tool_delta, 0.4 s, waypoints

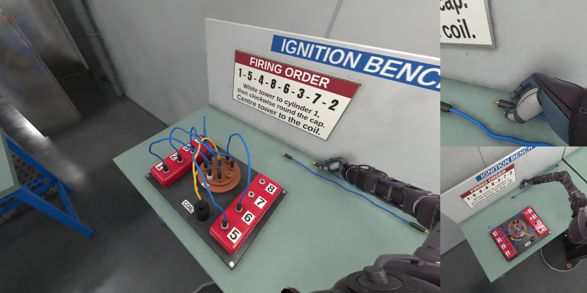R 447 584 456, -49 74 46, 69 0 73, 12, tips 13 22 104, 13 57 105, 5 37 62, -8 34 56, -17 33 50. Base. Camera 1426, 0 72 70, 100 0 0

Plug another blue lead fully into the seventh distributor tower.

R495500510500500500502t500498500i500501500m500500500r500500500l500500500 B500500500
